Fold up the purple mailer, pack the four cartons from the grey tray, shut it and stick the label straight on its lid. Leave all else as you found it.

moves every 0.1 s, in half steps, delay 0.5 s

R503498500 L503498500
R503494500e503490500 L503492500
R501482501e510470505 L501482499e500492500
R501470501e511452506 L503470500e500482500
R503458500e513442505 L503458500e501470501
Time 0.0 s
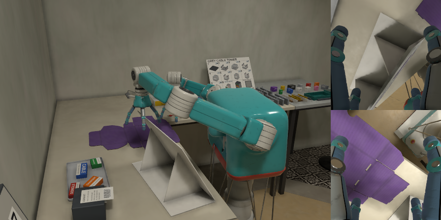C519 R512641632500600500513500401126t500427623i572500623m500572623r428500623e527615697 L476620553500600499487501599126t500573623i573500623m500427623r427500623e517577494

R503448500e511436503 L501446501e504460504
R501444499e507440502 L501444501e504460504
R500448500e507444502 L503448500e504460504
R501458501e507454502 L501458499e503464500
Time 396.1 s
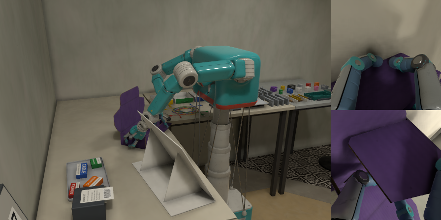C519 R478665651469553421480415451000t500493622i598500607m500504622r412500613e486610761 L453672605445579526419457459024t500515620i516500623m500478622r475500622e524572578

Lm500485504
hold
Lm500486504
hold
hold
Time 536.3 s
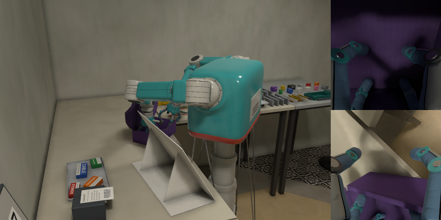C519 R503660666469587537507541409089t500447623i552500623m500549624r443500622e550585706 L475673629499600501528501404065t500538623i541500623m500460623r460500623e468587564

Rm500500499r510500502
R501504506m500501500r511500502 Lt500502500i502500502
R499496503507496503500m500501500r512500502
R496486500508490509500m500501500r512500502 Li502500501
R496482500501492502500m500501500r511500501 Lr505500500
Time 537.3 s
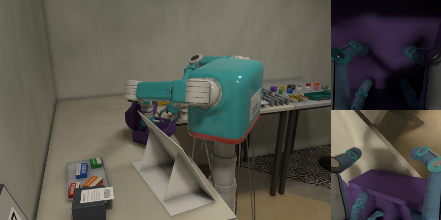C519 R502657666465586538511544411091t500447623i552500623m500552623r452500624e550583706 L476673629499600501528501404066t500540623i541500623m500460623r460500623e468587564

R495488503479498480500 Lr506500501
R498488504477498481500 Li500500502
R498490508476496479500r499500500
R500492512474492480500
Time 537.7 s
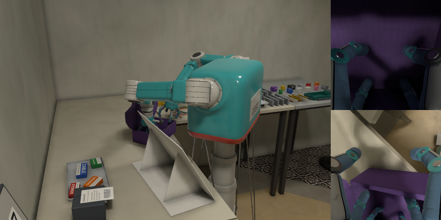C519 R502654666477594527515531406092t500447623i552500623m500552623r450500624e552579708 L476673629499600500528501404066t500540623i541500623m500460623r459500623e468587564

R500500512480490486500 Lr507500501
R501506513490492492500
Li500500501
R499502503499498498500
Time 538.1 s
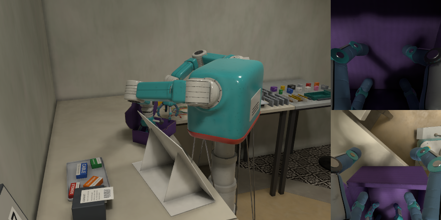C519 R502652666492599510520511403092t500447623i552500623m500553623r448500623e555577710 L476673629499600501528501404066t500540623i541500623m500460623r459500623e468587564

Lr508500500
Li499500501
R500498500
hold
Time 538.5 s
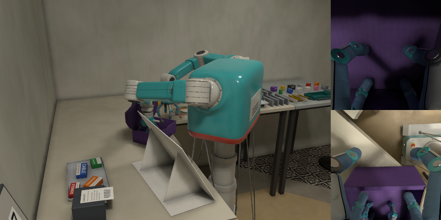C519 R502653668500600500526500404092t500447623i552500623m500553623r448500623e557578711 L476673629499600501528501404066t500540623i541500623m500460623r459500623e468587564

hold
R499502503 Lr509500500
R500508504 Lt500501501
R502510503 Li498500502
R501508502
R500510500502500499500 Lr510500500
R500514500 Li498500501
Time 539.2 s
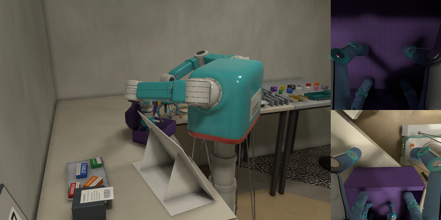C519 R502653668500600500527500404092t500447623i552500623m500553623r448500623e557578711 L476673629499600501528501404066t500540623i541500623m500460623r459500623e468587564

R501518502e492506495 Lt500501500
R501520502e492506495
R501520502e492508495 Lr509500500
Rm500499501r499500501
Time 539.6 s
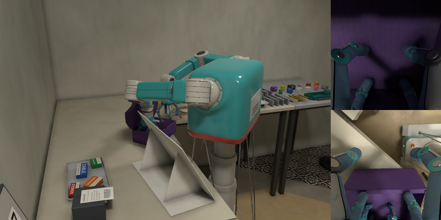C519 R502654669499600499527500404092t500447623i552500623m500553623r447500623e558579712 L476673629499600500528501404066t500540623i540500623m500460623r460500623e468587564

Li497500501
hold
hold
R501492502t500505500i495500500m500494501r506500501
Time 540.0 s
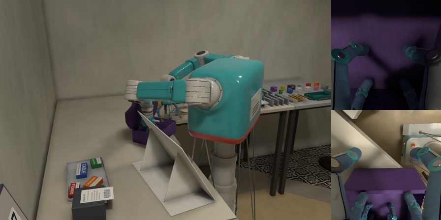C519 R502654668499600499527499404093t500447623i552500623m500553623r448500623e558578712 L476673629499600501528501404066t500540623i540500623m500460623r460500623e468587564

R504468507501500497500
R507464528480500510500m500495500r505500500 Li497500500
R518478554461500521500t500502500i497500500m500497500r503500500
R523488570453500526500m500498500 Lt500501500
R511490573452500529500t500502500
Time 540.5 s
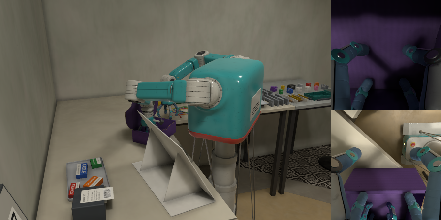C519 R502654669499600498527499404093t500447623i552500623m500553623r447500623e558578712 L476673629499600501528501404066t500540623i540500623m500460623r460500623e468587564

R480496572457502526500t500501500i494500500m500494500r506500500 Li496500501
R452504564464500521500t500508499i485500498m500485498r514500498
R437504512476500514500t500501500i501500500m500501500r499500500
R443502462490500506500t500499500i505500500m500505500r495500500
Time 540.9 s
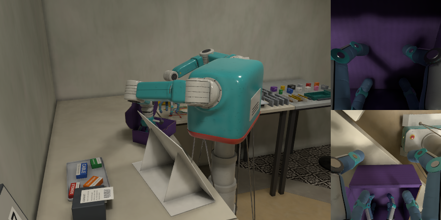C519 R505649676489597479528483406082t500452623i547500623m500548623r453500623e577577719 L476673629499600500528500404066t500540623i541500623m500460623r460500623e468587564

R485498451 Li495500501
R529498462503502501500
R543498467502504499500m500501500
R533498462
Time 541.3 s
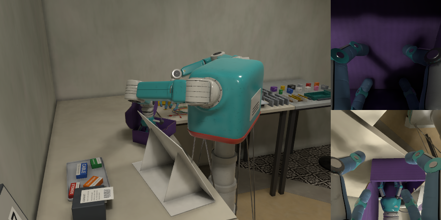C519 R499648689473583451533460415069t500456623i539500623m500539623r461500623e582585720 L476673629499600500528501404066t500540623i541500623m500460623r460500623e468587564

R519496454502502499500 Li495500501
R510496447502502499500
R501496443503506498500
R491496442507512496500
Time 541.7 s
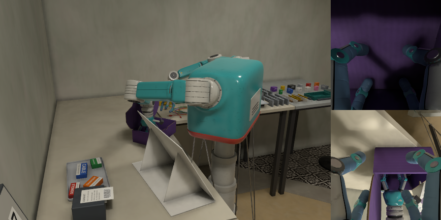C519 R498648680471582450533459415079t500454623i546500623m500546623r453500623e583584720 L476673629499600500528501404067t500540623i540500623m500460623r460500623e468587564

R482494446511520491500e450482490
R474494453512526488500e437480484 Lt500500501
R465494460513526490500 Li494500501
R461494470511526491500
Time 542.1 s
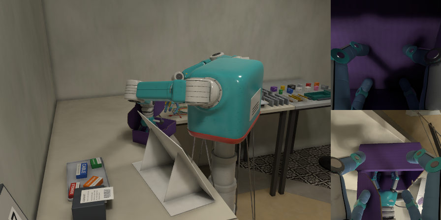C519 R502648672471582452530460413079t500454623i546500623m500546623r454500623e584582720 L476673629499600500528501404067t500540623i540500623m500460623r460500623e468587564

R454500478506532494500r498500500 Lt500499500
R447508485502538499500r497500500 Lt500500499r509500499
R450510495500532500500 Li494500500
R459508506500524500500
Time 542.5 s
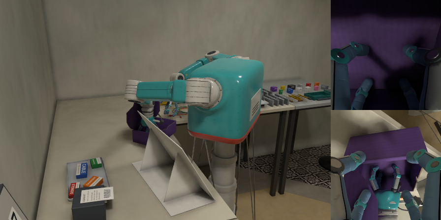C519 R498647660469588464512466407079t500454623i546500623m500546623r455500623e571579717 L476673629499600500528501404067t500540623i540500623m500460623r460500623e468587564

R476506507500514500500r497500500
Lr510500500
Rr496500500 Lt500500501
hold
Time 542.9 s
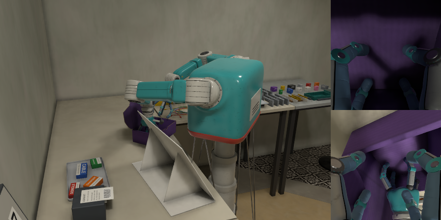C519 R488648655464590476487469406079t500454623i546500623m500546623r455500623e561581713 L476673629499600500528501404066t500540623i540500623m500460623r460500623e468587564

Rr495500500 Lr511500500
hold
hold
hold
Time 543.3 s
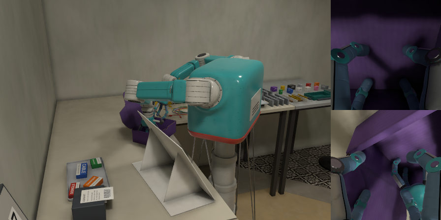C519 R484649656461590479479469407079t500454623i546500623m500546623r455500623e559582712 L476674629499600501528501404066t500540623i540500623m500460623r459500623e468587564

Rr494500500
R502500503499496498500
R526492501501482495500
R553484494505468492500e518470510 Lr511500500
R564486483511468487500r496500500
R564494474514472480500
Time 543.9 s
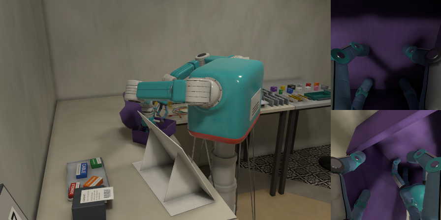C519 R484649656461590479479469407079t500454623i546500623m500546623r455500623e559582712 L476673629499600500528500404066t500540623i540500623m500460623r460500623e469587565

R556498473517470478500
R546496480518468480500r500500501
R527496491512478488500r503500500
Rr504500500
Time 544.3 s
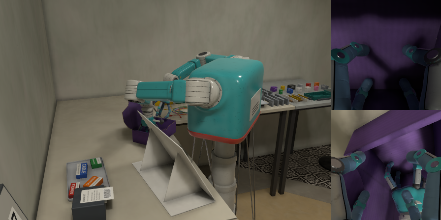C519 R492647655468592476492473404079t500454623i546500623m500546623r451500623e562577714 L476673629499600500528500404066t500540623i540500623m500460623r460500623e468587565

hold
R500498500
hold
Rr501500500
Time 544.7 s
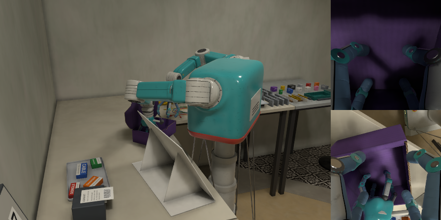C519 R503647650485597483508484402079t500454623i546500623m500546623r449500623e558575712 L476673629499600500528500404066t500540623i540500623m500460623r460500623e468587565

R498500501
Le504504502
Le508484514
Le514470524
